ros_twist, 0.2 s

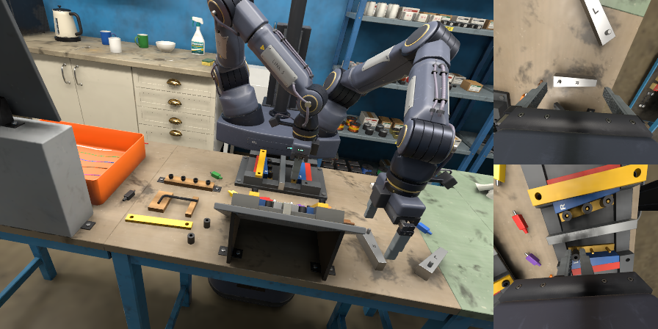R 380 65 48, 0 0 -100, -99 11 0, 15. L 601 244 70, 0 0 -100, 99 12 0, 110. Base. Camera 1085 -26 487, -85 -6 -52, -14 99 10

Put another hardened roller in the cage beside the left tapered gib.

right_twist: {linear: {x: 0.001, y: -0.002, z: -0.026}, angular: {x: 0.00, y: 0.00, z: 0.00}}
right_gripper: {position: 0.000}
left_twist: {linear: {x: 0.000, y: 0.000, z: 0.000}, angular: {x: 0.00, y: 0.00, z: 0.00}}
left_gripper: {position: 0.110}
cmd_vel: {linear: {x: 0.000, y: 0.000}, angular: {z: 0.00}}
